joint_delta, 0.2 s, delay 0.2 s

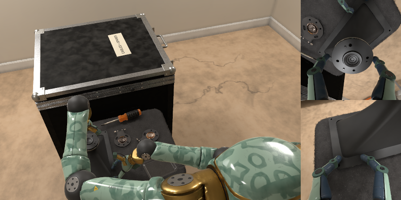R joints 48 -22 -65 62 37 -53 77, 350 306 753, 14 70 -70, 98 -20 0, 33, tips 0 -22 97, 0 22 97. L joints 61 58 -38 81 -112 105 142, 439 364 844, 0 0 -100, -64 77 0, 75, tips 0 44 96, 0 -43 97. Torso joints 278. Camera -203 299 1617, 70 -17 -70, -27 -96 -3

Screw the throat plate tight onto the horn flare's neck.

R499498499487501504496505t500501500i500505501 L500500500500501500496474t500480501i500532497
